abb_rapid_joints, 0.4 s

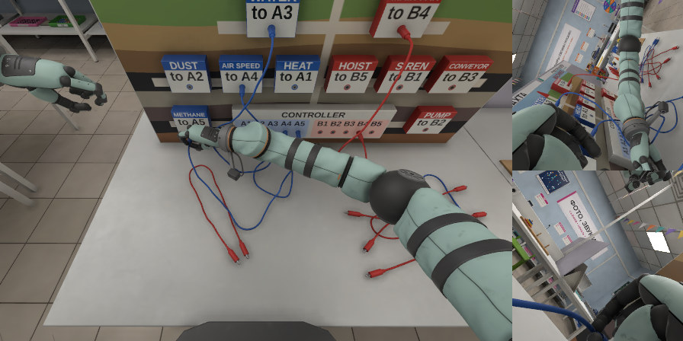R joints 74 19 -64 68 -64 14 110, 583 179 82, 30 61 -73, 13 74 67, 0, tips 13 32 90, 16 46 92, 6 37 53. L joints 44 66 4 100 145 -97 -27, 503 278 263, 30 -32 -90, -3 94 -35, 7, tips 14 -25 90, 15 -53 92, 5 -36 62. Torso joints 179. Base. Head 0 41. Camera 185 2 506, 59 0 -80, 0 -100 0
T_ROB_R: MoveAbsJ [73.9,18.8,-63.6,68.5,-63.7,13.9,109.5], vmax, fine, tool0;
T_ROB_R: g_MoveTo 0.0;
T_ROB_R: Set_thumb [13.3,32.3,90.0];
T_ROB_R: Set_index [15.6,45.5,91.8];
T_ROB_R: Set_middle [5.7,37.4,52.7];
T_ROB_L: MoveAbsJ [43.9,66.5,3.6,100.0,145.1,-97.3,-26.7], vmax, fine, tool0;
T_ROB_L: g_MoveTo 7.1;
T_ROB_L: Set_thumb [14.3,-25.1,90.2];
T_ROB_L: Set_index [14.7,-53.2,91.5];
T_ROB_L: Set_middle [5.3,-36.4,62.3];
Set_torso [178.7];
Set_base [0.0,0.0,0.0];
Set_head [-0.1,41.3];

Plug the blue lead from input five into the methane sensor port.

T_ROB_R: MoveAbsJ [73.8,18.6,-62.9,67.9,-63.6,14.7,108.6], vmax, fine, tool0;
T_ROB_R: g_MoveTo 0.1;
T_ROB_R: Set_thumb [15.2,37.0,87.9];
T_ROB_R: Set_index [16.6,39.9,88.2];
T_ROB_L: g_MoveTo 7.3;
T_ROB_L: Set_thumb [14.3,-25.3,90.3];
T_ROB_L: Set_index [14.8,-53.3,91.8];
T_ROB_L: Set_middle [5.2,-36.7,61.6];
Set_head [0.1,41.3];
